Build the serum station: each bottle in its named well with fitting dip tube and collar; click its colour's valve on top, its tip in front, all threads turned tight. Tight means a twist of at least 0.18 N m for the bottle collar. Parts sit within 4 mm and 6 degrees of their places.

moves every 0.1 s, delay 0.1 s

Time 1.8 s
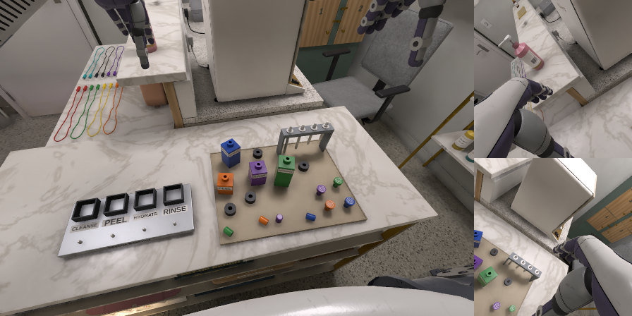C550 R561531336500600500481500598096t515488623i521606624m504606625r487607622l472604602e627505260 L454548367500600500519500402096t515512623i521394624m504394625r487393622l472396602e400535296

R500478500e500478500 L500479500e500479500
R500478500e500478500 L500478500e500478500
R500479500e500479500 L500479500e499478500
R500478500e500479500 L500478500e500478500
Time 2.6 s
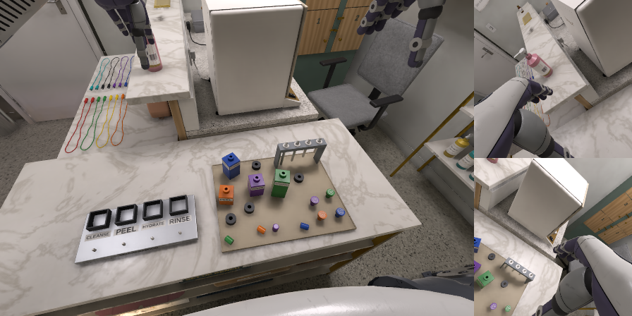C550 R561531336500600500481500598096t515488623i521606624m504606625r487607622l472604602e627504260 L454548367500600500519500402096t515512623i521394624m504394625r487393622l472396602e400534296

R500483500e501481500 L500482500e499481500
R500487500e502483501 L500487500e498484499
R500492500e502490501 L500493500
Re501497500 L500498500
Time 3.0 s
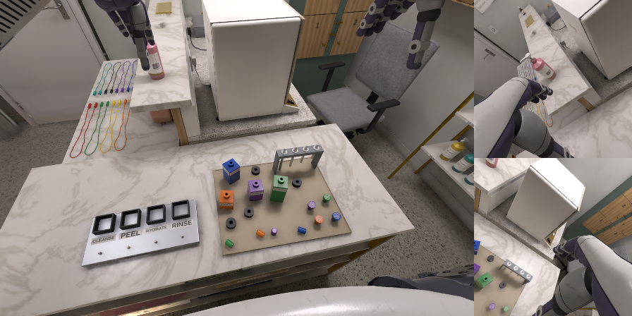C550 R561532336500600500481500598096t515488623i521606624m504606625r487607622l472604602e628505260 L454549367500600500519500402096t515512623i521394624m504394625r487393622l472396602e399536296

hold
hold
hold
hold
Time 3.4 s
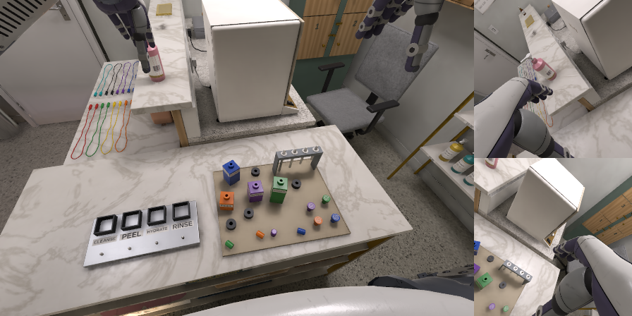C550 R561533336500600500481500598096t515488623i521606624m504606625r487607622l472604602e628506260 L454550367500600500519500402096t515512623i521394624m504394625r487393622l472396602e399536296

B500502500
R500500500 B500510500
B500522500
B500535500
B500546500
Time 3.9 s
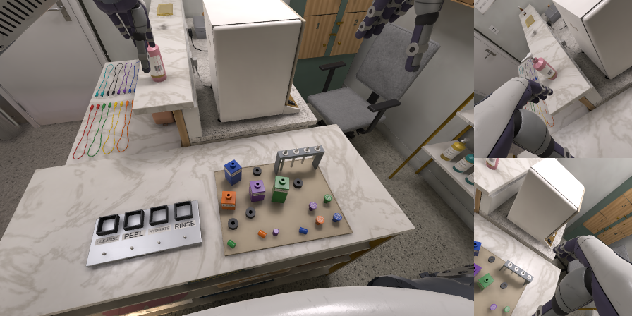C550 R561533336499600500481500598096t515488623i521606624m504606625r487607622l472604602e624506259 L454549367499600500519500402096t515512623i521394624m504394625r487393622l472396602e395536295

B500556500
B500562500
B500567500
B500569500
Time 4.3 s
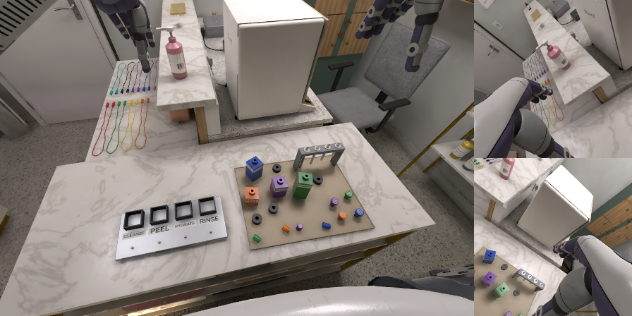C550 R561533336500600500481500598096t515488623i521606624m504606625r487607622l472604602e624506259 L454549367500600500519500402096t515512623i521394624m504394625r487393622l472396602e396536295

B500568500
B500565501
B500559501
B501552500
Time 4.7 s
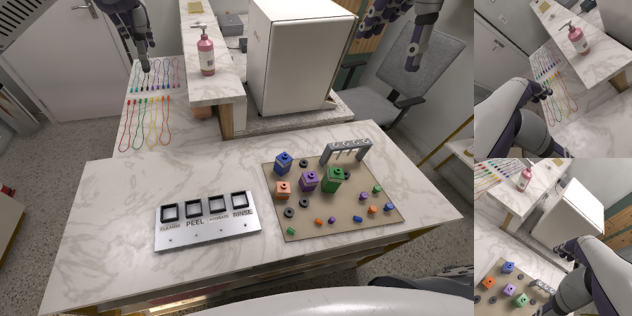C550 R561533336500600500481500598096t515488623i521606624m504606625r487607622l472604602e626506260 L454549367500600500519500402096t515512623i521394624m504394625r487393622l472396602e397536295

B501543500
B500531500
B499519500
hold
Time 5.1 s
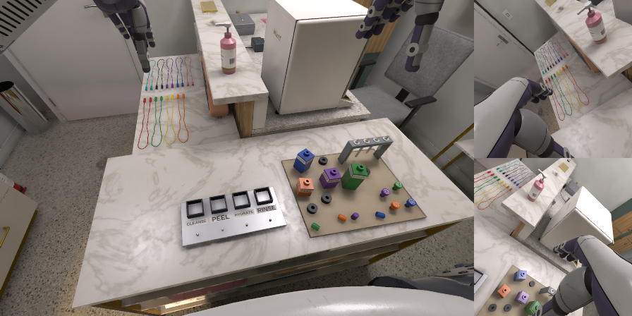C550 R561533336500600500481500598096t515488623i521606624m504606625r487607622l472604602e629505260 L454550367500600500519500402096t515512623i521394624m504394625r487393622l472396602e400536296

hold
hold
hold
hold
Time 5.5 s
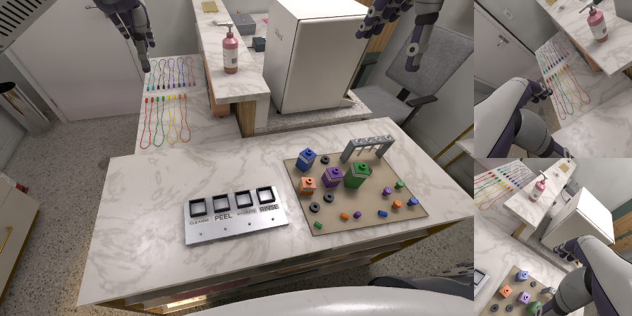C550 R561533336500600500481500598096t515488623i521606624m504606625r487607622l472604602e627505260 L454549367500600500519500402096t515512623i521394624m504394625r487393622l472396602e399536296

hold
hold
hold
hold
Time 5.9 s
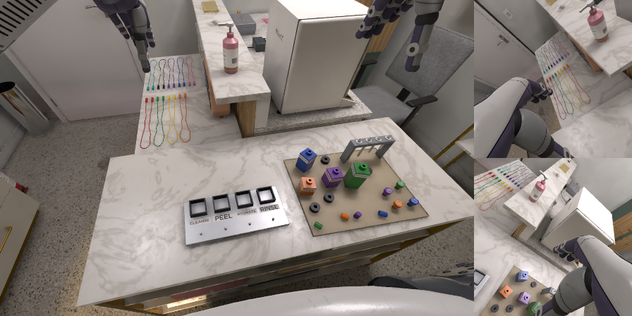C550 R561533336500600500481500598096t515488623i521606624m504606625r487607622l472604602e628506260 L454549367500600500519500402096t515512623i521394624m504394625r487393622l472396602e400536296

hold
hold
hold
Ri501500500r500487501l500497502
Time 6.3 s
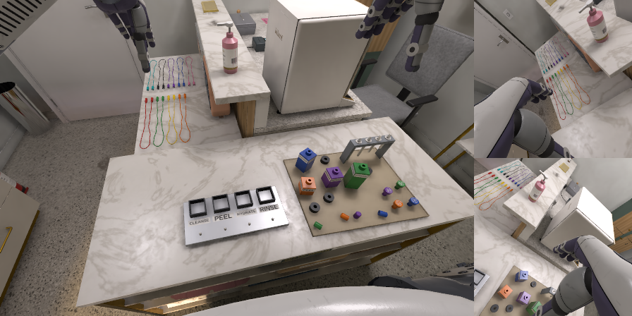C550 R561533336500600500481500598096t515488623i521606624m504606625r487607622l472604602e628505260 L454549367500600500519500402096t515512623i521394624m504394625r487393622l472396602e399536296

Ri502500500m501500500r500460494l502476507
Ri502500500m502500500r502439468l506444494
Rm502500500r503449451l507439465
Rr502476453l504462454
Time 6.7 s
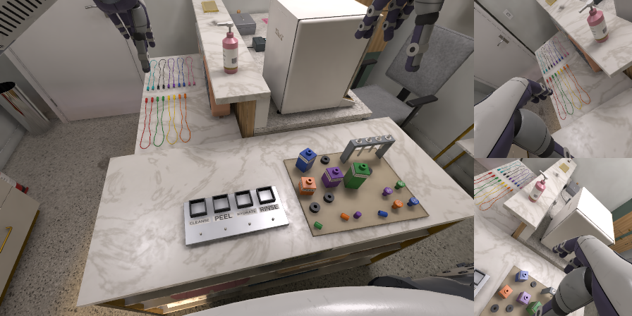C550 R561533336500600500481500598096t515488623i523605624m505606625r487564614l474576609e628506260 L454549367500600500519500402096t515512623i521394624m504394625r487393622l472396602e399536296

Rr501496474l501491464
Rl500500488
Rr500500498l501500498
R499501500500500501500r500500499l501500498
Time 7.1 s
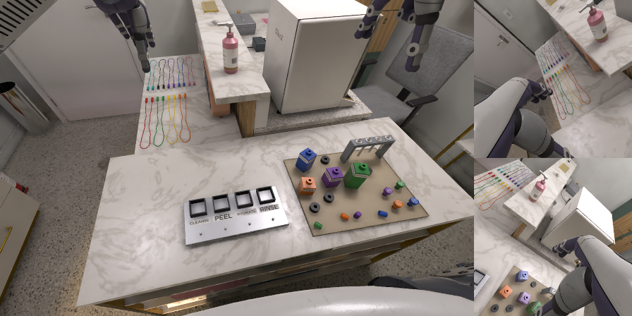C550 R561533336500600500481500598096t515488623i523606624m506606625r490540567l478538562e628506260 L454549367500600500519500402096t515512623i521394624m504394625r487393622l472396602e399536296

R497502500499500503500l500501497
R492505499497500507500
R486508498494500512500
R481510497492501516500
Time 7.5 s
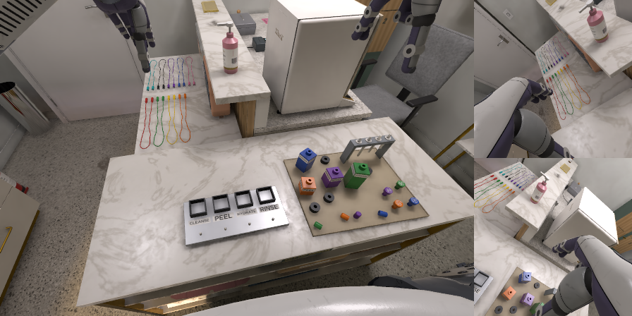C550 R558534336493600497481501598096t515488623i523606624m506606625r490540566l478539560e629508261 L454549367500600500519500402096t515512623i521394624m504394625r487393622l472396602e399536296

R477510496489502521500l501500500
R473510495486503526500e506515508
R469507494483505530500e507518508
R467503494480507534500e508522509
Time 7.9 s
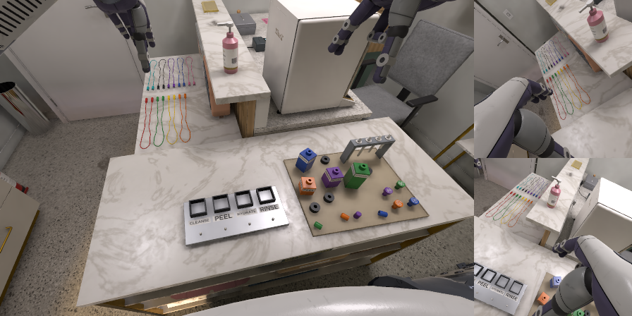C550 R549538333467593484481510598096t515488623i523606624m506606625r490540566l479539560e630512264 L454549367500600500519500402096t515512623i521394624m504394625r487393622l472396602e399536296

R468498495477508537500e509527510
R472492499472510541500e509530509
R477486504467513544500
R484482511463516545500
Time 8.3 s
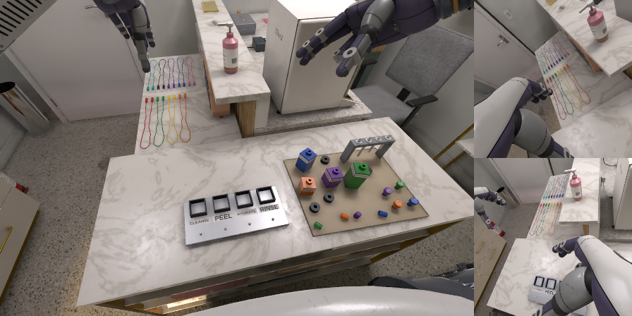C550 R532534331419547465481536591096t515488623i523606624m506606625r490540566l479539560e634525269 L454549367500600500519500402096t515512623i521394624m504394625r487393622l472396602e399536296

R493481519459517546500
R505483528454519547500
R518490539449520549500
R530502547446520549500
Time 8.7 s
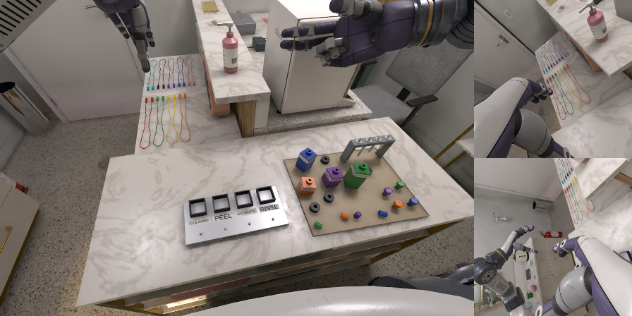C550 R531524341407468485466568565096t515488623i523606624m506606625r490540566l479539560e637541269 L454549367500600500519500402096t515512623i521394624m504394625r487393622l472396602e399536296

R541519553442521549500
R549539553439521548500e502545488
R554560548437521549500e500544484
R555582539435522549500
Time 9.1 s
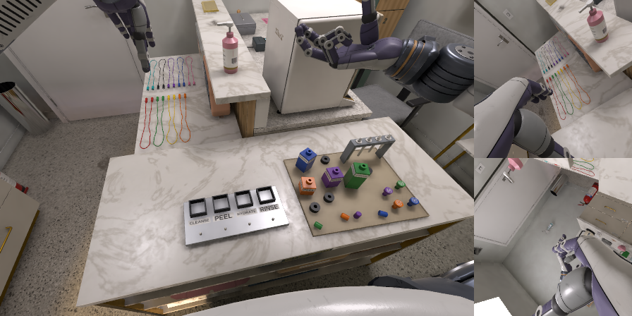C550 R547530362445430546433570526096t515488623i523606624m506606625r490540566l479539560e638554267 L454549367500600500519500402096t515512623i521394624m504394625r487393622l472396602e399536296

R552602525433522549500
R546613509432523550500
R539608493435525548500
R530588484444525542500e496521481
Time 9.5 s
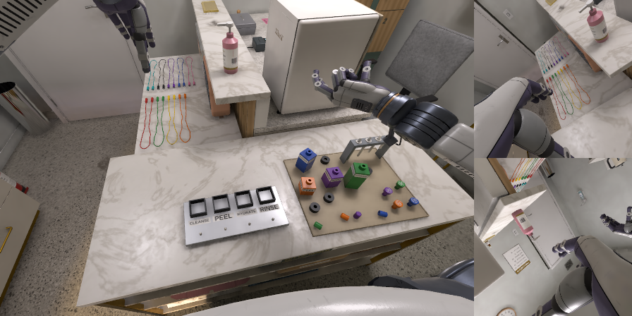C550 R573578375510500599401512510096t515488623i523606624m506606625r490540566l479539560e637574255 L454550367500600500519500402096t515512623i521394624m504394625r487393622l472396602e399536296

R524564481455524535500e497513487
R521548481463524529500e498508491
R519537481468524526500e499505493
R518531481472525524500e499504494
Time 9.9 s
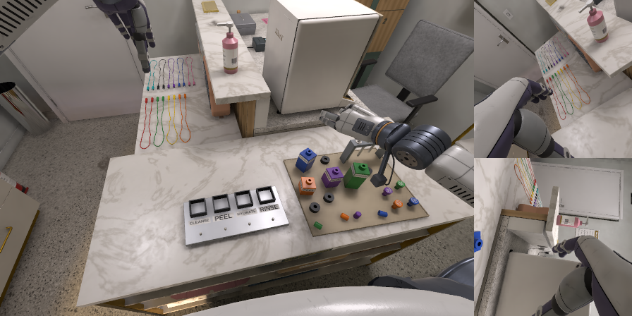C550 R583604367524559577410483541096t515488623i523606624m506606625r490540566l479539560e636577251 L454549367500600500519500402096t515512623i521394624m504394625r487393622l472396602e399536296

R516527480475525521500e499503494
R514523480477524519500e499503495
R512520480479524518500e499503495
R510517482482522516500e499502496
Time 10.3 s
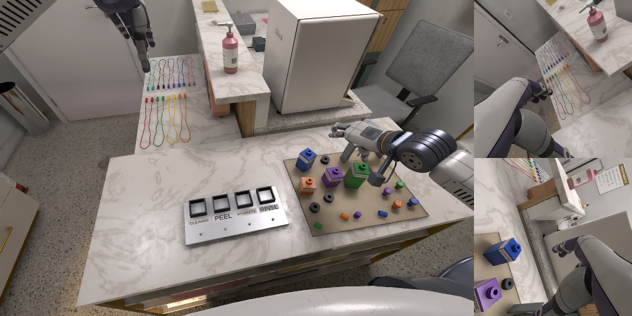C550 R589617357520589541437479575096t515488623i523606624m506606625r490540566l479539560e635579248 L454549367500600500519500402096t515512623i521394624m504394625r487393622l472396602e399536296

R509514483484520513500e499501496
R508512484486518511500e499501497
R506510486488517509500e500501497
R505508489490514507500
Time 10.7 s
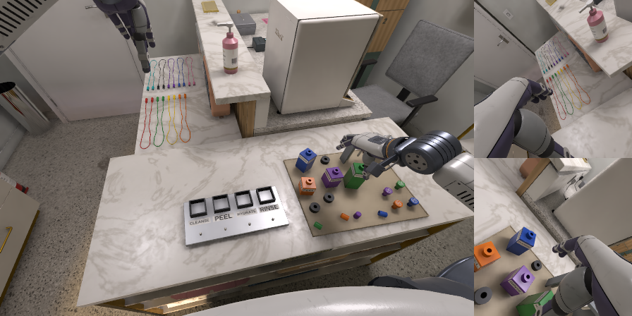C550 R593624348507599512469491595096t515488623i523606624m506606625r490540566l479539560e635580246 L454550367500600500519500402096t515512623i521394624m504394625r487393622l472396602e399536296

R504506491492511506500
R503504493494508504500
R502502496496505502500
R500501498498502501500
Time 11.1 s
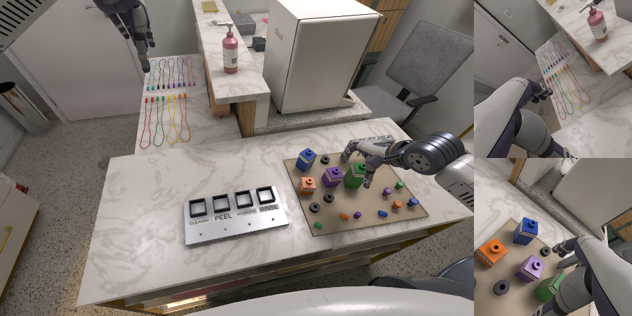C550 R594626344501600501483499599096t515488623i523606624m506606625r490540566l479539560e634581245 L454549367500600500519500402096t515512623i521394624m504394625r487393622l472396602e399536296

hold
R500500500500500500500
hold
R500500500
R499500504t500511501i500485501m500488500 L500493500
R498500511 L500481500
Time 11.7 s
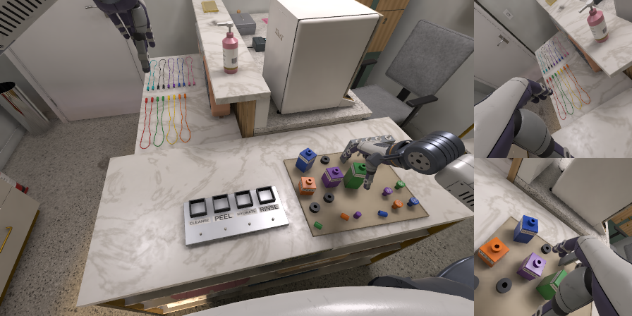C550 R594627344500600500485500599096t515488623i523605624m506606625r490540566l479539560e634581246 L454549367500600500519500402096t515512623i521394624m504394625r487393622l472396602e399536296

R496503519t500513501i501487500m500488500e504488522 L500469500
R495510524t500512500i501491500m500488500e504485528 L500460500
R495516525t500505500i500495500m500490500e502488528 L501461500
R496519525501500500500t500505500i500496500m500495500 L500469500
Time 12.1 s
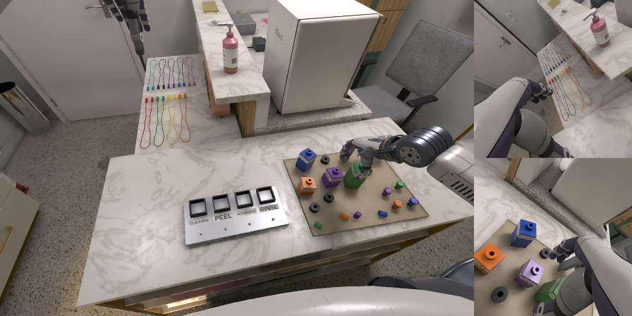C550 R592629352500600500485501599068t515505624i524587625m506589625r490540566l479539560e636576257 L454536367500600500519500402096t515512623i521394624m504394625r487393622l472396602e404527296

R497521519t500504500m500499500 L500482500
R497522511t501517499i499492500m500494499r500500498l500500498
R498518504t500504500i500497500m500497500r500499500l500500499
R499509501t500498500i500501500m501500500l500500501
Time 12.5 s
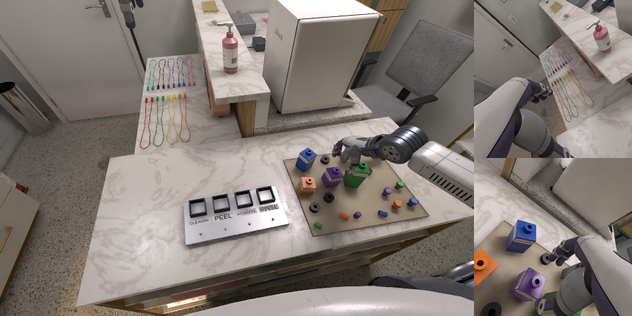C550 R591637358500600500485500599058t515511624i524583625m506585625r490540566l479539559e634579261 L454529367500600500519500402096t515512623i521394624m504394625r487393622l472396602e405525296

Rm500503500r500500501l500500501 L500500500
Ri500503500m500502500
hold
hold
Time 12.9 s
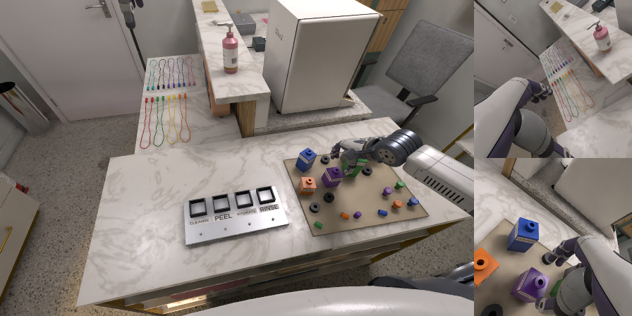C550 R591639359500600500485500599059t515510624i524584625m506584625r490540566l479539560e633581261 L454529367500600500519500402096t515512623i521394624m504394625r487393622l472396602e405525296

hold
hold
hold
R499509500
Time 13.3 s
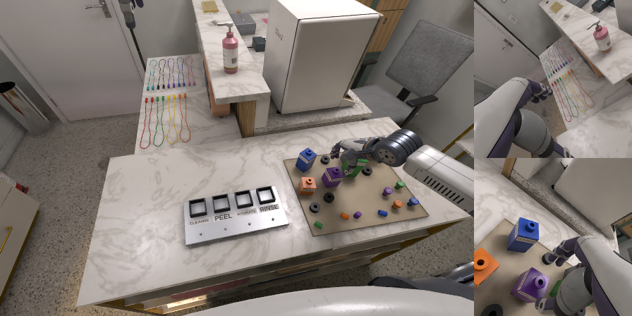C550 R591639358500600500485500599060t515509624i524584625m506585625r490540566l479539560e633581261 L454529367500600500519500402096t515512623i521394624m504394625r487393622l472396602e405525296

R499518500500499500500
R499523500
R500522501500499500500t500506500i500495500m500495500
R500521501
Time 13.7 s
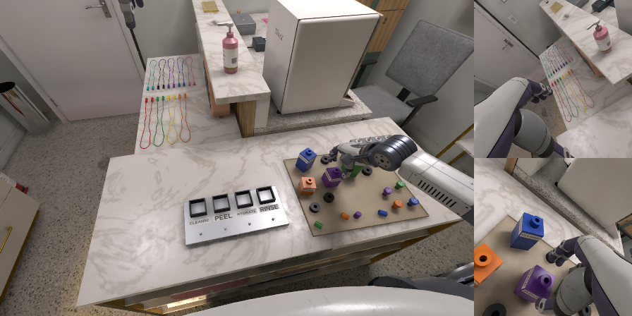C550 R591645358500600500484500599060t515509624i524584625m506585625r490540566l479539560e632584261 L454529367500600500519500402096t515512623i521394624m504394625r487393622l472396602e405525296

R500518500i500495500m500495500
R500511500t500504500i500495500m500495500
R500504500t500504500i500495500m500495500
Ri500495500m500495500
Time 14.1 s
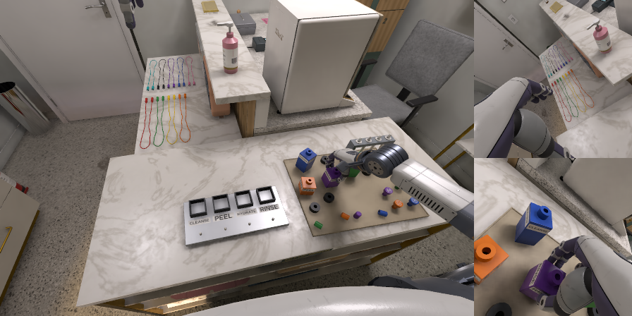C550 R591652359500600500484500599048t515515624i524578625m506579625r490540566l479539560e630588261 L454529367500600500519500402096t515512623i521394624m504394625r487393622l472396602e405525296

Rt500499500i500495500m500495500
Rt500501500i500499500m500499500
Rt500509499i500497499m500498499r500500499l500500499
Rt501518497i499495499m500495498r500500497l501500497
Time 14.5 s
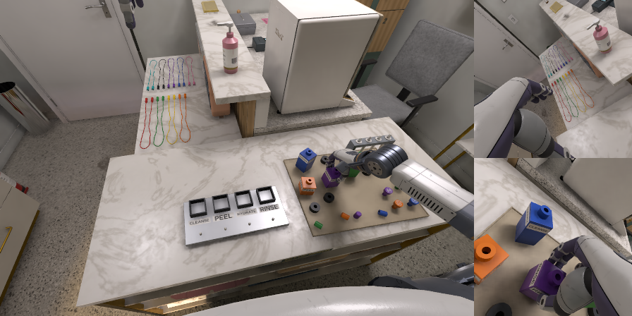C550 R591652359500600500484500599044t515515625i524574626m506574625r490540566l479539560e630589261 L454529367500600500519500402096t515512623i521394624m504394625r487393622l472396602e405525296

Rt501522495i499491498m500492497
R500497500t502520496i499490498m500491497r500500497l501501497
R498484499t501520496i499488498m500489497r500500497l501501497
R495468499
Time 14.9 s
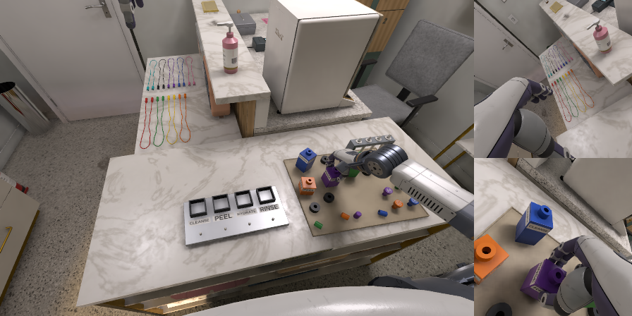C550 R590651359500600500484500599040t515519624i524574625m506574625r490540562l479540556e630587261 L454529367500600500519500402096t515512623i521394624m504394625r487393622l472396602e405525296

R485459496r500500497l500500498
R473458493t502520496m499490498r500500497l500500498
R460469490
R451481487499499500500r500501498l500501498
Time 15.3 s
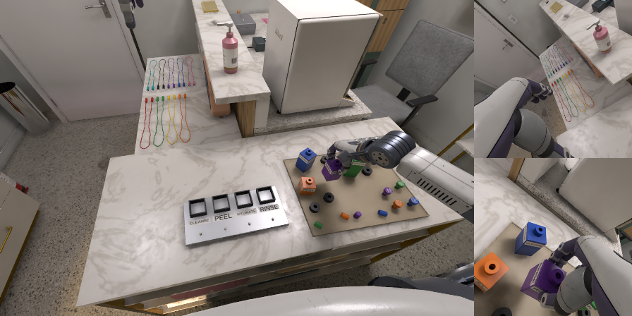C550 R585637357500600501484500599040t515519624i524573625m507574625r490540559l479540554e632583262 L454529367500600500519500402096t515512623i521394624m504394625r487393622l472396602e405525296

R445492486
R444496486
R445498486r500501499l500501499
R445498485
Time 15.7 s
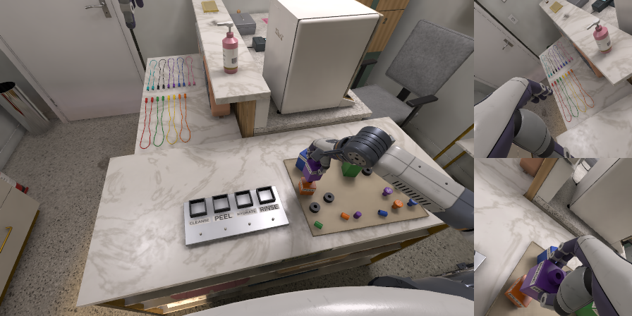C550 R563632352500600500483500599040t515519624i523573625m506573625r490541558l479541552e625593268 L454529367500600500519500402096t515512623i521394624m504394625r487393622l472396602e405525296

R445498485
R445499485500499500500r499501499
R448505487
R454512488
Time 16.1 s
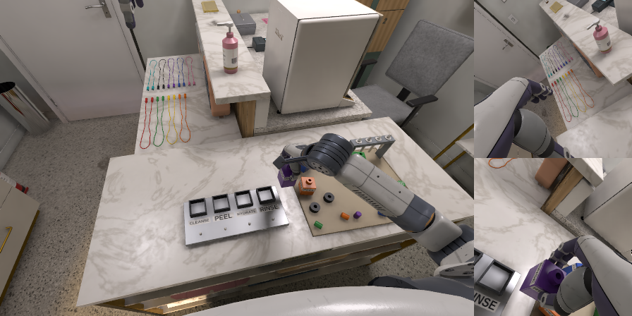C550 R541631346500600500483500598040t515519624i523573625m506573625r490542557l478542551e611606276 L454529367500600500519500402096t515512623i521394624m504394625r487393622l472396602e405525296

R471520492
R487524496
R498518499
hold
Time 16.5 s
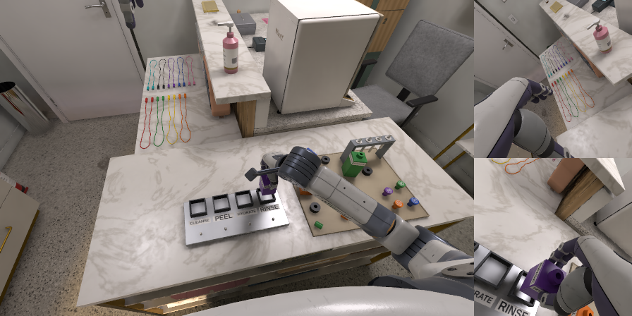C550 R528638343501600500482500598040t515519624i523573625m506573625r490542556l478542551e601614278 L454529367500600500519500402096t515512623i521394624m504394625r487393622l472396602e405525296

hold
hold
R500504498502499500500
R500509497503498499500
